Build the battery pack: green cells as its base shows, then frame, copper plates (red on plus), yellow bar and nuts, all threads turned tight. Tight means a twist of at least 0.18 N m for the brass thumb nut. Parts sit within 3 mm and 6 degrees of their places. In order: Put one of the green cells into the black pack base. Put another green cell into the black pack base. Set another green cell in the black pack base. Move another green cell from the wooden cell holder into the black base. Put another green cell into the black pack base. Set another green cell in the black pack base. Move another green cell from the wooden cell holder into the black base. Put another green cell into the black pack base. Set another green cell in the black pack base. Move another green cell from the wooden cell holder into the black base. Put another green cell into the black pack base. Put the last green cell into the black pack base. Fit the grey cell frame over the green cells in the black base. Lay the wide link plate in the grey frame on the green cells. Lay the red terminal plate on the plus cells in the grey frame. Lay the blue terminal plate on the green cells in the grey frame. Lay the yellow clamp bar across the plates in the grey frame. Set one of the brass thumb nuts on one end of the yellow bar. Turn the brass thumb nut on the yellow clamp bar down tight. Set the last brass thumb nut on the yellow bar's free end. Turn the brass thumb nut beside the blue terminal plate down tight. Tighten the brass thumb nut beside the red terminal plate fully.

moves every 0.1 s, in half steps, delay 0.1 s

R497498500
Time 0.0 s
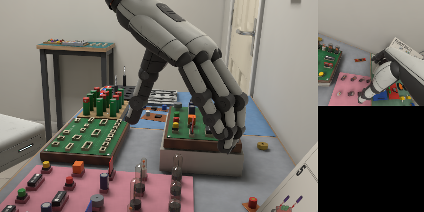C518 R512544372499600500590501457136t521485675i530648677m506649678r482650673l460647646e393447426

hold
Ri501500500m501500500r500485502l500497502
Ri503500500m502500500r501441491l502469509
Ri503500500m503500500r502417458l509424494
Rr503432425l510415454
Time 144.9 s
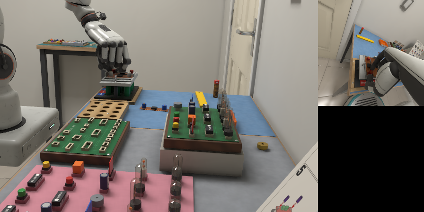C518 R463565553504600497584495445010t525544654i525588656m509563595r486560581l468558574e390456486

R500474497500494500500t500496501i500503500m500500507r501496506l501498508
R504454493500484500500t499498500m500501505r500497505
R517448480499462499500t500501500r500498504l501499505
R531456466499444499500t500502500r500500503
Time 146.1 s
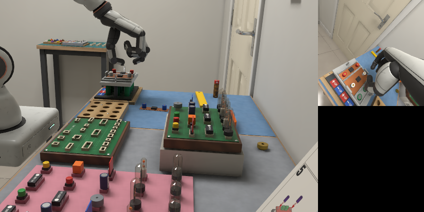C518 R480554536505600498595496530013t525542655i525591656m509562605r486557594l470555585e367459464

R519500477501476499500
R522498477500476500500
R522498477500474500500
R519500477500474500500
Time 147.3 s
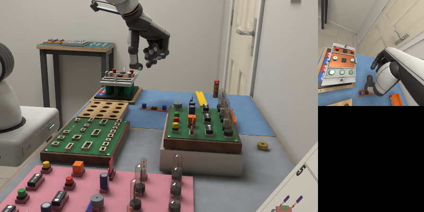C518 R494554522504600501555497583013t525542655i525591656m509562605r486557594l470555585e379456477

R545504454497440503500
R547512451497436503500
R547522451496434504500
R542536457497432506500
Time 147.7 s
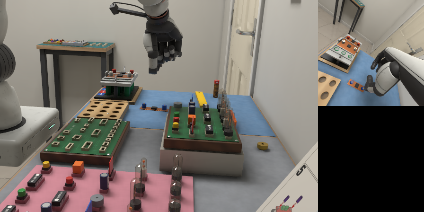C518 R504555512504600501513498599013t525542655i525591656m509562605r486557594l470555585e402457478

R533552463497436506500
R524566473496448504500
R514568483494462503500
R504556493496482501500
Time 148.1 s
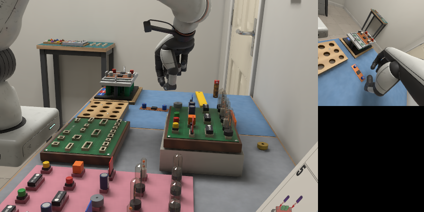C518 R511567505500600501470499595013t525542655i525591656m509562605r486557594l470555585e427466477

R499538499
R497518500
R499504499
R499500499
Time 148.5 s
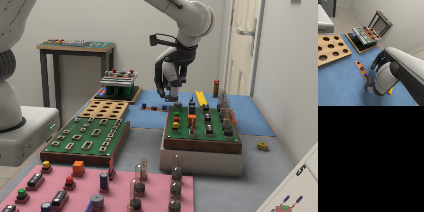C518 R511574505500600500466500594013t525542655i525591656m509562605r486557594l470555585e433469477

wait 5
R496498499
hold
hold
hold
R497510497
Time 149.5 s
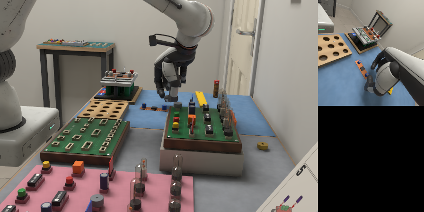C518 R511575505500600500466500594013t525542655i525591656m509562605r486557594l470555585e433469477

R497520494
R496526496
R497524497t500502500i500498500
R499520499t500505500i500495500
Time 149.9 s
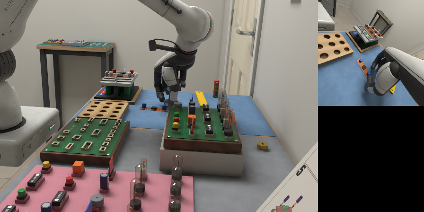C518 R511578504500600500466500594013t525542655i525591656m509562605r486557594l470555585e434470477

R499512499
R497506500i500495500
Rt500502500i501495500
Rt500502500i501495500
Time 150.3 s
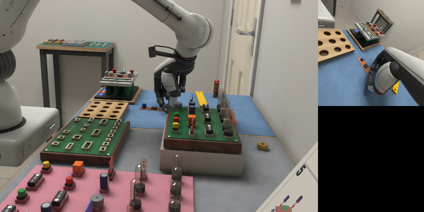C518 R511582504500600500466500594006t525547655i525586656m509562605r486557594l470555585e435470477

Rt500503500i501495500
Rt500504500i500495500
Rt500500499i500500499
R499498499t501506496i501494496m500500498r500501498l500500498
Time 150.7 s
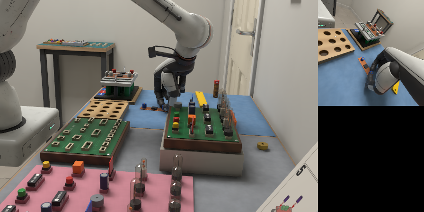C518 R511582504500600500466500594001t525549655i526581657m509562605r486557594l470555585e435470477

Rt501513493i502488493m500499495r500500496l501500496
Rt502517492i503484491r500500496
Rm500500495r500500496l501501496
R499494499t502517493i503484492m500500495r500500496l501501496
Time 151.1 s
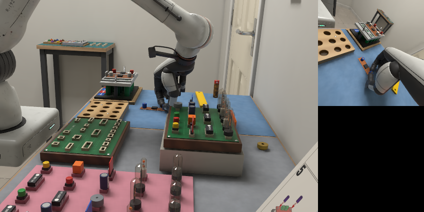C518 R511582504500600500466500594000t525551653i526580655m509561601r486557590l470555582e435470477

R497472500r500500496
R496446501i503483491m500500496r500501496l500501497
R490420504500498500500m500500496r499501496l500501497
R485406510500496500500
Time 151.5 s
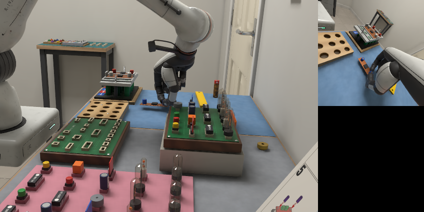C518 R511576504500600500466500594000t524551654i526580656m510562595r487557585l470557577e433469477

R471406522500496500500t502517492m500501496r499501497l500501497
R455418532500496503500
R440438545500496503500
R426460556500496503500m500501499r500502498l500501498
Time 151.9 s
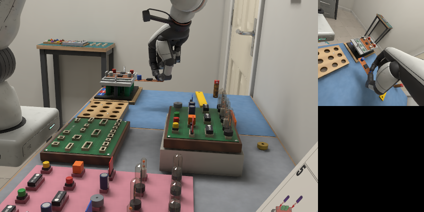C518 R503555510501600500463500593000t524551654i526580656m510563590r486558581l469558574e419462479

R417480562501496501500
R416494561501496501500
R419506558501496501500r499502499
R429516553501496501500
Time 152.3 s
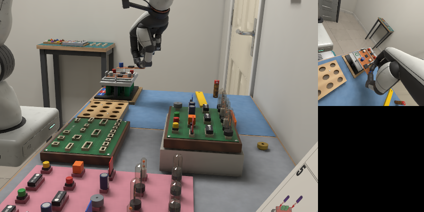C518 R488552522501600499460501592000t524551654i526580656m510564589r486560580l469559572e407458481

R457528530
R483532512
R497522500
R499510499
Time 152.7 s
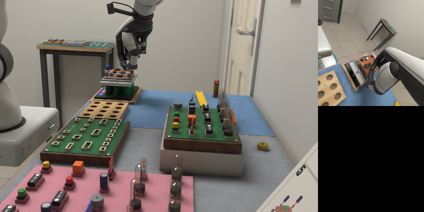C518 R478558529500600499458501591000t524551654i526580656m510564589r485561579l469559572e402457482

hold
hold
hold
R500510497504496504500
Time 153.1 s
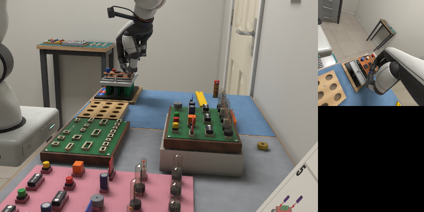C518 R478559529500600500458500591000t524551654i526580656m510564589r485561579l469559572e402457482

R499522496507494507500
R499524496
R499518499
R499512499
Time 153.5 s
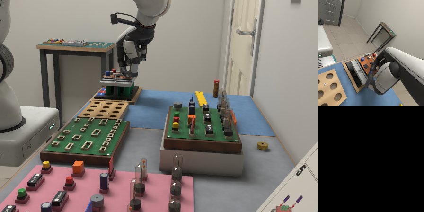C518 R478563529497600503456496590000t524551654i526580656m510564589r485561579l469559572e407458482

R499510499
R499508499
R499506499t502512494i503487493
R499504499t501504498i501495498
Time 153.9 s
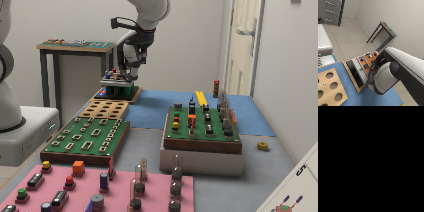C518 R478565529497600503456496590000t524551654i526580656m510564589r485561579l469559572e407458482

R499502499t500499500i499500500
Rt500499500i499501500
Rt500498500i500502500
Rt500498500i500503500
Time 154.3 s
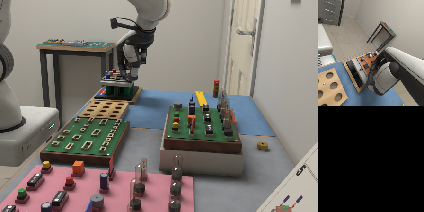C518 R478565529497600503456496590002t525549654i526582656m510564589r485561579l469559572e407458482

Rt500495501i499506500m500499502r500499502l500499502
Rt500495501i499507500m500499508
Rt500495502i499506501m499499508r500497508l500499506
Rt500496501i499504501m499500509r500498506l502498509
R500490497500502500500t500493502i499507501m500500508r501496506l502498507
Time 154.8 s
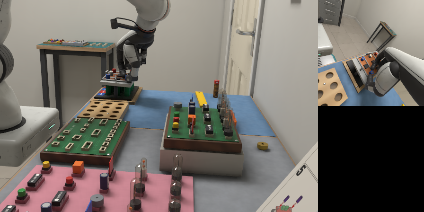C518 R478565529497600503456496590009t524545654i525588656m509562596r485559583l468558575e407458482

R503468497500508500500t499487501i498513501m500500503r501498505l501500504
R516450498500522500500i499508500m500500503l500500502
R540448497500546500500t500498499i500502500m500500503r500500503l500500502
R562462496500562500500t500503499i500498500r500501502
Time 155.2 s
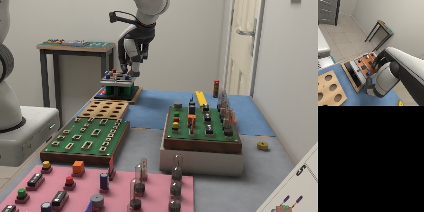C518 R481558529497600503468496595027t524532655i524599657m509562603r486556591l469557583e403457481

R576480496500568500500t500504499i500498500r499501502l501499501
R582494493500568500500l501499501
R585498493500568497500r500501501
R586498495500570497500
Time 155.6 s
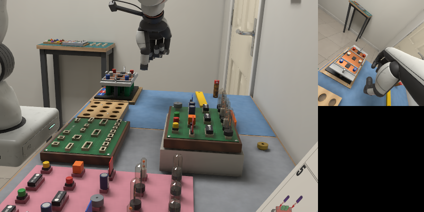C518 R498555528496600503518497598022t524536654i524597657m509562606r486557593l470556584e403457480

R582498496499568496500
R582498496499568496500
R578498497499564496500
R573498496497558494500
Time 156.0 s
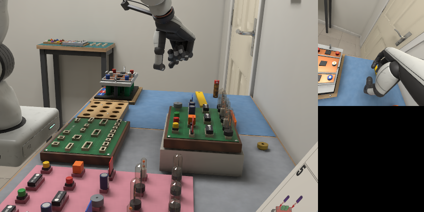C518 R514555527497600503559499581022t524537654i524597657m509562606r486557593l470555585e404457481

R565500496497552494500
R559502499499550496500
R554506499499546496500
R548514499497544497500
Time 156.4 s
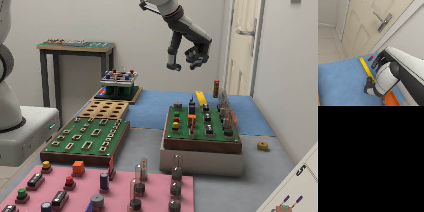C518 R529555526498600503586500551022t524537654i524597657m509562606r486557593l470555585e408458483

R542524499497542497500
R541530501496540496500
R534540500496538496500
R527558498497538497500
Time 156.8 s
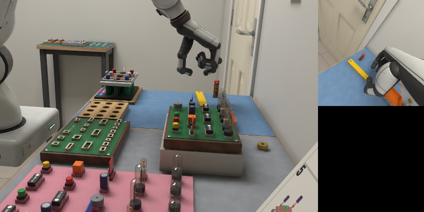C518 R540561526499600502598501517022t524537654i524597657m509562606r486557593l470555585e416461487

R518566501499532499500
R508556500497516497500
R500538500497504497500
R497520497
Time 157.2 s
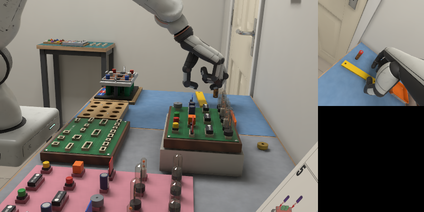C518 R544572526500600501600500499022t524537654i524597657m509562606r486557593l470555585e422464490

R499506499
R497500497
hold
hold
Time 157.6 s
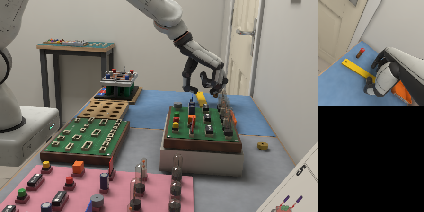C518 R544575526500600500600500499022t524537654i524597657m509562606r486557593l470555585e423464491

R497500497
R494500497
R494500497
hold
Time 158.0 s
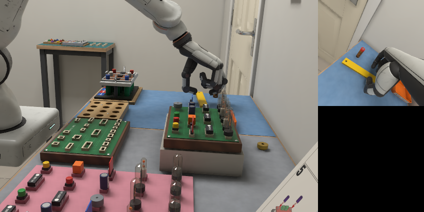C518 R543576526500600500600500499022t524537654i524597657m509562606r486557593l470555585e423464491

hold
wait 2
R499508499
R499520499
R499528499
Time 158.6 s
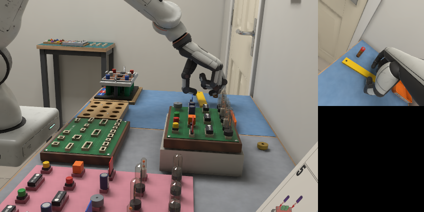C518 R543578526500600500600500499022t524537654i524597657m509562606r486557593l470555585e423465491

R499524499t500502500i500497500
R499518499t501508500i501491500
R499512499t501511500i502488500
R497506497t500509500i501488500
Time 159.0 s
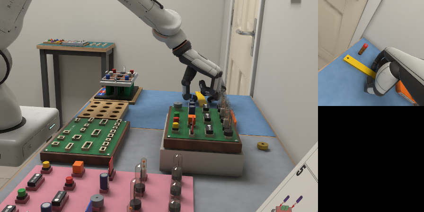C518 R543583526500600500600500499014t524541654i524591657m509562606r486557593l470555585e425466492

R497500497500500500500t500503500i501494499
Rt500501498i501494496m500500498r500500499l500500499
Rt501509494i503487492m500499495r500500496l500500496
Rt502516491i504482489l501500496
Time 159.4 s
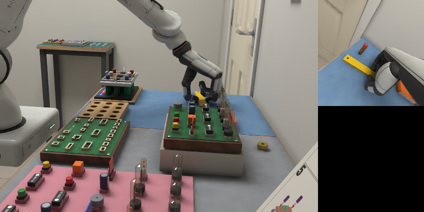C518 R543583526500600500600500499009t524544654i526585656m509562603r486557592l470556583e426466492

Ri503483491m500500495r500500496l501501496
Rt502520492i503480490m500500495r499500496l501501496
Rr499500496
Rm500500496r500501496l500501497
